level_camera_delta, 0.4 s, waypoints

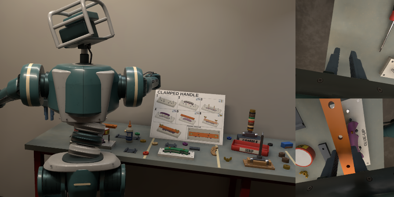R -248 472 1522, 0 100 1, -21 1 -98, 29. L -538 485 1616, 1 100 0, 98 -1 -18, 22. Base. Camera 1388, 1 21 98, 100 -5 0

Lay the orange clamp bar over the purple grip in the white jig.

R476515443500496501490 L500500500 B500500500
